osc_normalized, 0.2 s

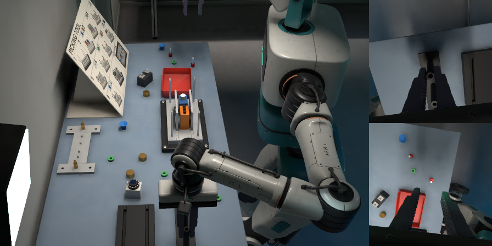R 400 -360 232, 0 0 -100, -98 -20 0, 42. L 305 495 78, 0 0 -100, 98 19 0, 15. Base. Camera 236 1133 981, 9 -75 -65, -99 -14 2

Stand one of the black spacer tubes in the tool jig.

[0.000, 0.000, 0.000, 0.000, 0.000, 0.000, 0.34, 0.000, 0.000, 0.000, 0.000, 0.000, 0.000, 1.00, 0.000, 0.000, 0.000]
